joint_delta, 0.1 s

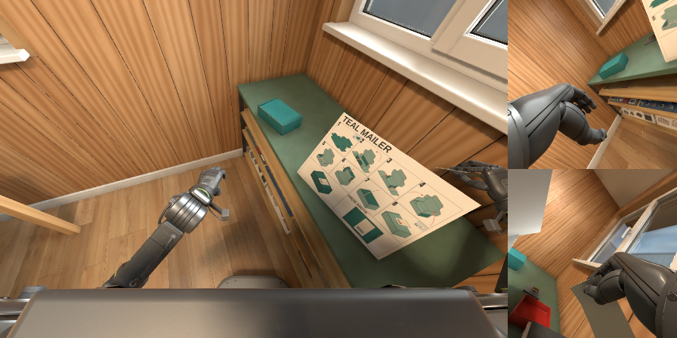R joints -10 44 46 69 126 -59 -85, 431 -611 225, 80 17 -57, 56 12 82, 0, tips 14 35 103, 18 43 106, 3 41 103, -10 38 101, -23 39 92. L joints -3 28 -31 137 -9 -68 35, 427 107 155, 37 -6 -93, -91 17 -37, 39, tips 13 -14 104, 18 -65 105, 3 -65 105, -10 -66 102, -23 -68 92. Torso joints 754. Base. Head 0 54. Camera 125 -2 655, 59 0 -81, 0 -100 0

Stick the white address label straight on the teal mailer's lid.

R431538562563516510577500t503526485i497477488m501496498r501495497l500500500 L501500500500501499500501t500500500i500500500m500500500r500500500l500500500 B500500500 E500500
